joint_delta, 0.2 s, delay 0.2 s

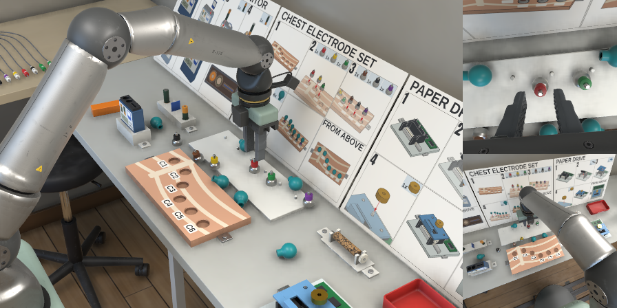R joints -6 36 4 82 -3 62 11, 621 90 901, 0 0 -100, 0 -100 0, 32. Torso joints 423. Camera -43 -967 1707, 42 73 -55, 86 -51 -2

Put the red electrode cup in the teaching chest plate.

R500514499519499467501500
